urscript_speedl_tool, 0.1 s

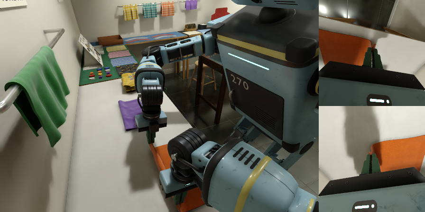R -61 489 473, -9 99 -4, 93 10 35, 4. L 30 490 239, -9 100 -4, -93 -10 -34, 5. Base. Camera 1349, -3 56 83, 100 5 0

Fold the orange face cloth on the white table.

speedl(in_tool([-0.006, 0.081, -0.044, 0.11, 0.03, -0.01]), a=5) # right
rq_move(255) # right
speedl(in_tool([0.008, -0.083, -0.044, -0.22, 0.00, 0.00]), a=5) # left
rq_move(241) # left
set_base([0.000, 0.000, 0.00])
